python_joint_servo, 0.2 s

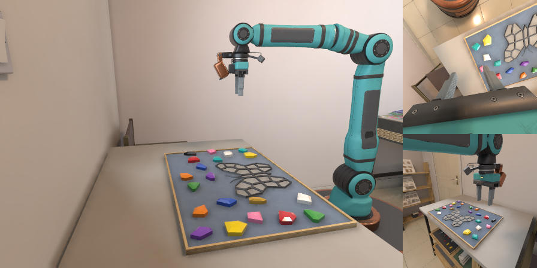R joints 15 -2 91 0 91 1, 613 -146 263, 0 -1 -100, 27 96 -1, 60. Camera 1084 787 355, -30 -92 -26, -95 31 0
arm.servo_j([0.256, -0.040, 1.596, -0.006, 1.586, 0.019])
arm.gripper.move(0.060)

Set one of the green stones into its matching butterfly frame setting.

arm.servo_j([0.111, -0.025, 1.606, 0.004, 1.561, 0.286])
